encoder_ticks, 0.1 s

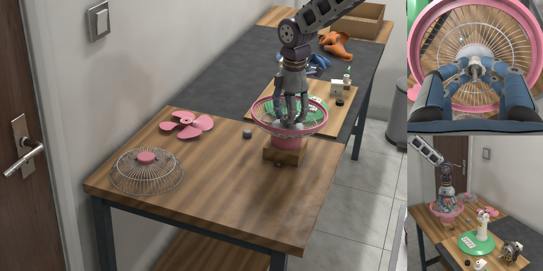R joints 30 22 111 -2 46 -165, 734 -252 126, 0 -2 -100, -72 69 -1, 21, tips 19 -18 146, 18 18 146, -18 18 145, -18 -18 146. Torso joints 345. Camera 444 1005 830, 34 -78 -52, -91 -40 1
2386,2295,3314,2030,2577,171,21,19,-18,146,18,18,146,-18,18,145,-18,-18,146,345

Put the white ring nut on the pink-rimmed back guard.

2386,2300,3317,2029,2568,171,5,18,-12,143,18,7,142,-18,10,143,-18,-8,142,345
